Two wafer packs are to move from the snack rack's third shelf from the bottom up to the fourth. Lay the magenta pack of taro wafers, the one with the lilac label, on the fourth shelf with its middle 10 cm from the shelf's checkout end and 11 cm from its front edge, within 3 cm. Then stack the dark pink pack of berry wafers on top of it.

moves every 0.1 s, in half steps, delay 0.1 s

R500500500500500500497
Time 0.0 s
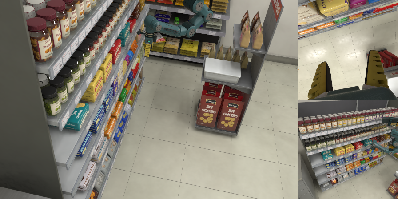C540 R516783709500600500520500598092e582748735

R497502503500500503500
R495506507502500509489
R490512516504500517500
R484520521506500526489
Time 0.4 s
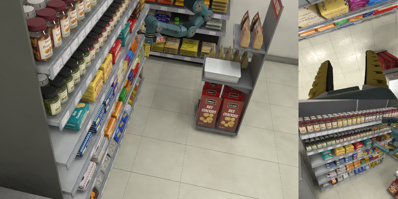C540 R515784710495600501520500598081e583748736

R479522528505500532500
R477524529506500536487
R477526532507500538500
R477526532507500538487
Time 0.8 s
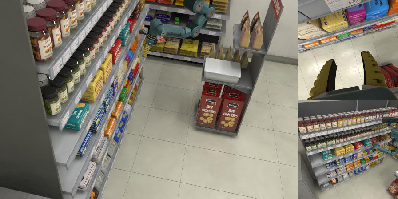C540 R510789716472596506520500598063e591751741

R476524530507500538500
R476524530507500538488
R476526530507500538500
R477526532507500538487
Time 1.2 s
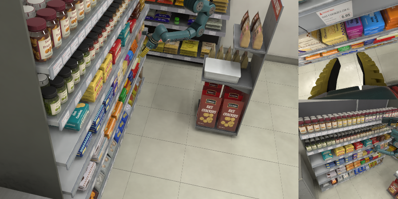C540 R505794723448584511520500598045e600753749

R477524532506500539500
R477524532506500539487
R477524532507500538500
R476524530507500538488
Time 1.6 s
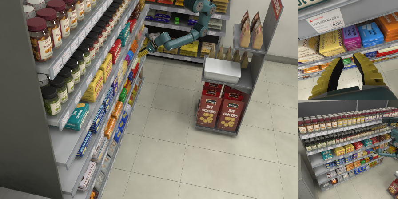C540 R500800730427566515520500598027e608756753

R477524529507500538500
R480522529506500536494
R485518523504498530500
R489514514504498520500
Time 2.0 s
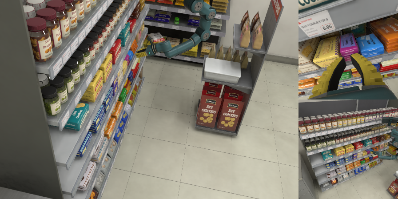C540 R496804736412544518520500598016e613761751

R494510508502500512500
hold
hold
R497498500
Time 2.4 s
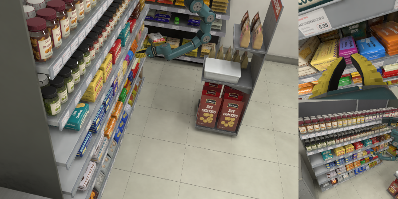C540 R495806737409537518520500598016e615765747

R486500501501500502500
R470502504502500506500
R444504507502500512500
R422506512503498516500
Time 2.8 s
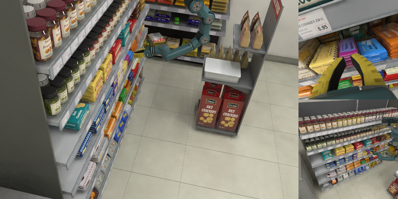C540 R491806738408535519520500598016e613767745

R409506515503498516500
R409508515503500513500
R413510514502500509500
R422512515
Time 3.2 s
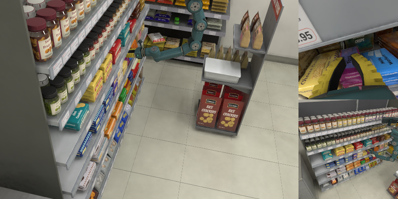C540 R473807741405524519520500598016e598776738

R439514514
R459518510
R484520503499500496500
R503518500498500494500
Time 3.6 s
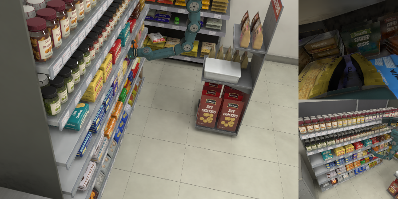C540 R458811743405523519520500598016e585779737

R520514496498500491500
R530508496497500487500
R538508493497500484500
R542506492498500481500
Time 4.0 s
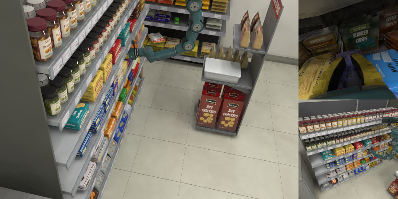C540 R463813743406530518519500598016e587777737

R541504493498500481500
R536504494497500484500
R527502496498502488500
R517502496499502493500
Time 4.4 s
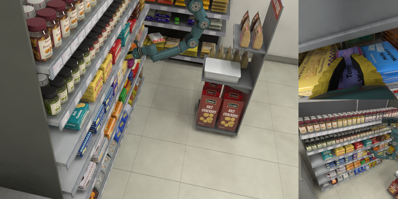C540 R471813741411542517519500598016e592771738

hold
R503500500499500498500
hold
hold
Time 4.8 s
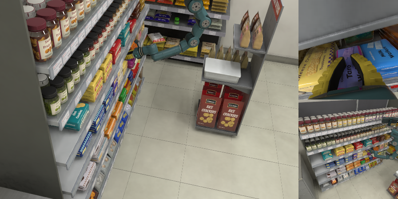C540 R472813741412544517519500598016e593769739

hold
R506502498
R513502497500500497500
R525500495
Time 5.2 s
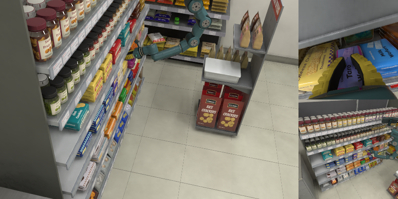C540 R473813740412544517519500598016e594769739

R532498495499502496503
R530494496499502493500
R523486497498500491516
R520482496497500487500
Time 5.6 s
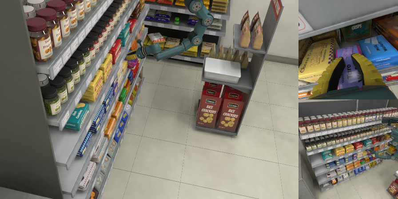C540 R479812739414548518520500598024e598767740

R523484494497500484529
R523490494496500483500
R522496495496500483540
R517500496499500486500
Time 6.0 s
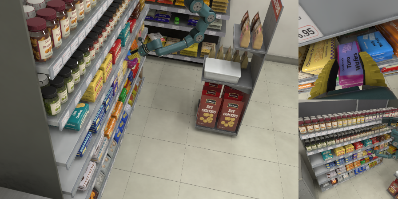C540 R484810738420558516520500598062e601762742

R512502496500500490523
R506502498498500494500
R503502500499500496500
hold
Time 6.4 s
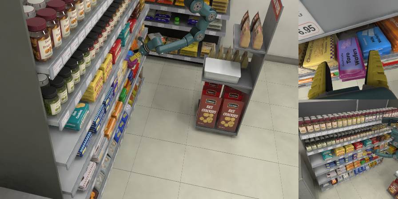C540 R486810738424564515519500598092e601760743

hold
R500506500
R497514500
R493526501
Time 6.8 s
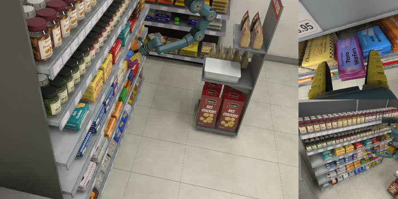C540 R486811738425564515520499598092e601759743

R491536502
R493540503499502498500
R494536502
R494524499
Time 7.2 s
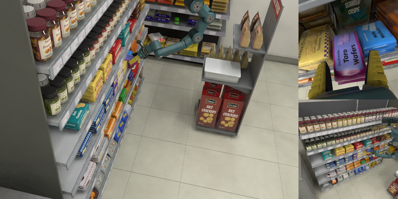C540 R484819738425565516521500598092e598762742

R499514498
hold
hold
hold
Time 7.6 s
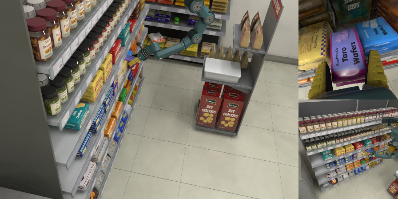C540 R484822738425565516520500598092e597764741

R500500500500500500490
R500500500500500500490
R500500500500500500490
R500500500500500500490
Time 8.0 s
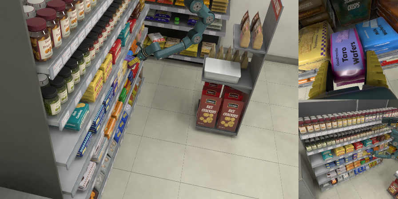C540 R484822738425565516520500598082e597764741

R500500500500500500490
R500500500500500500490
R500500500500500500490
R500500500500500500490
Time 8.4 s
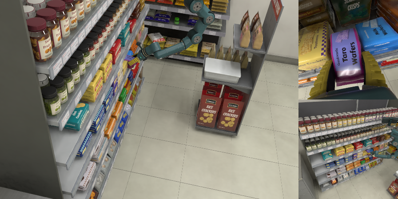C540 R484821738425565516520500598064e597764741

R500500500500500500490
R498500501500500500491
R500500500500500500496
R500500500
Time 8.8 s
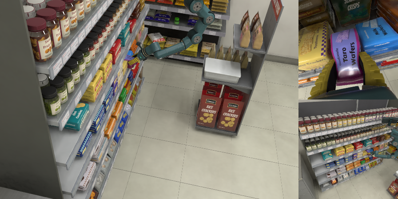C540 R484821738425565516520500598053e597763741

hold
hold
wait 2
R504492499500500503500
R510484500501500504500
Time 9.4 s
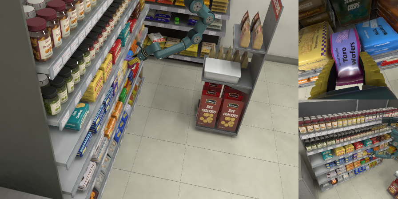C540 R484821738425565515520500598054e597763741

R525476495501498504500
R541466490501498507500
R567466487501500507500
R586472482502500506500
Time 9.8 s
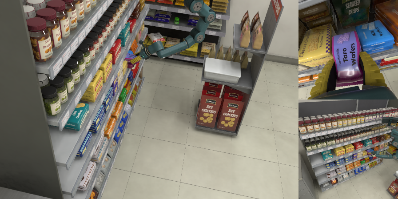C540 R489816737423562515520500598054e604762744

R587474473502500506500
R574472461
R543466439500500503500
R514462419500500503500
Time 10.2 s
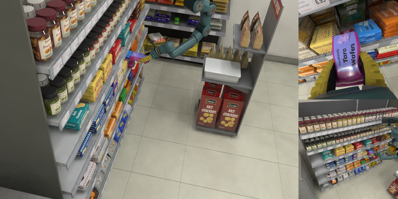C540 R508810731421559516520500598054e613756759

R493458403
R486456398
R485456396
R485456396
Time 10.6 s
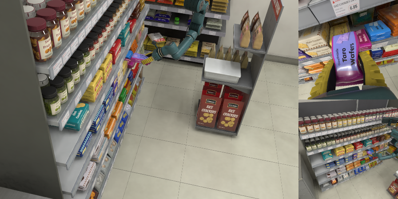C540 R508801712420558516520500598054e599758760

R486454398
R486448400
R487442405
R490438408
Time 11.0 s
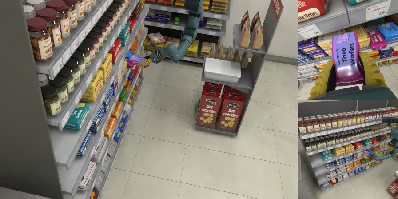C540 R505792692420558516520500598054e588762744

R490434408
R489434411
R489432411
R489434411
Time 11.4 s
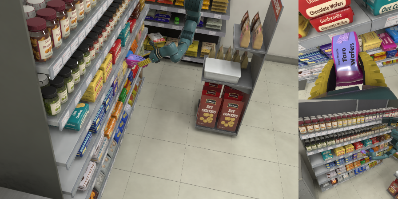C540 R502777670420558516520500598054e580759724

R489436414
R491440422
R493454441
R497470461
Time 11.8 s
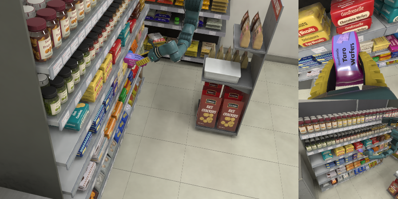C540 R500763651420558517520500598054e575752705

R499488483
R499496496
hold
hold
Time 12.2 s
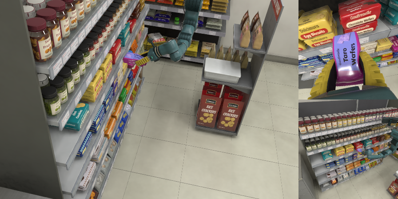C540 R499759646420558516520500598054e574749700

hold
B500501500
B500505500
B500511500
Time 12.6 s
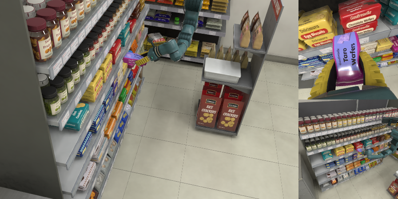C540 R499759646420558516520500598054e574749700

B500518500
B500525500
B500531500
B500537500
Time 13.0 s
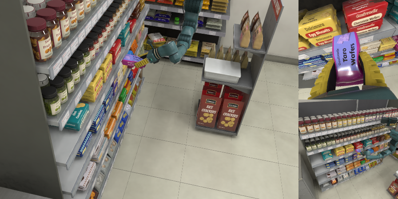C540 R498759639420558516520500598054e572749693

B500543500
B500548500
B500553500
B500557500
